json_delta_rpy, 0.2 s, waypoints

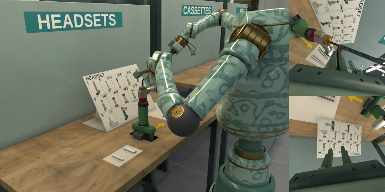R 461 -214 1114, 63 16 -76, -24 97 1, 25. L 445 62 1084, 50 -71 -49, 27 -40 87, 4. Base. Camera 55 1083 1349, 36 -88 -30, -93 -37 -1

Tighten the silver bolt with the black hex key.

{"right": {"position": {"x": 0.0, "y": 0.6, "z": -0.1}, "rotation": {"roll": -0.1, "pitch": 0.1, "yaw": -0.1}}, "left": {"position": {"x": -0.4, "y": 2.3, "z": -1.4}, "rotation": {"roll": 0.3, "pitch": 0.1, "yaw": -3.3}, "grip": 0.00}, "base": {"forward": -0.1, "left": 0.0, "turn_left": 0.1}}
